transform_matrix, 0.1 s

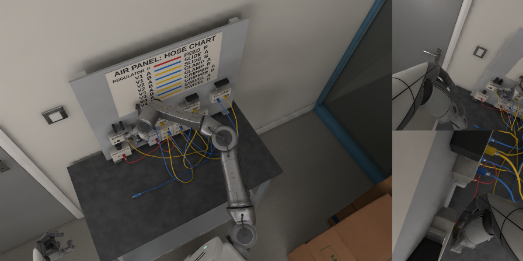R 759 -144 217, 45 70 -55, -19 -53 -83, 0, tips 18 41 122, 19 63 123, 7 49 67, -11 47 60. L 460 279 449, 15 -80 -59, -97 -24 8, 13, tips 16 -30 122, 18 -72 123, 7 -47 80, -11 -43 71. Base. Camera 10 137 1598, 36 -35 -87, -67 -75 2
right matrix: 0.870 -0.195 0.453 0.759 -0.483 -0.527 0.699 -0.144 0.103 -0.827 -0.553 0.217; gripper: 0.000; thumb: 0.018 0.041 0.122; index: 0.019 0.063 0.123; middle: 0.007 0.049 0.067; ring: -0.011 0.047 0.060
left matrix: 0.201 -0.968 0.147 0.460 -0.557 -0.237 -0.796 0.279 0.806 0.078 -0.587 0.449; gripper: 0.013; thumb: 0.016 -0.030 0.122; index: 0.018 -0.072 0.123; middle: 0.007 -0.047 0.080; ring: -0.011 -0.043 0.071
base: 0.000 0.000 0.000

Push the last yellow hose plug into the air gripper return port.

right matrix: 0.869 -0.194 0.455 0.766 -0.484 -0.526 0.699 -0.145 0.104 -0.828 -0.551 0.216; thumb: 0.022 0.072 0.104; index: 0.025 0.034 0.102; middle: 0.007 0.049 0.068
left matrix: 0.203 -0.968 0.146 0.463 -0.558 -0.237 -0.796 0.279 0.805 0.080 -0.588 0.448; thumb: 0.017 -0.030 0.123; middle: 0.007 -0.047 0.079; ring: -0.011 -0.044 0.070
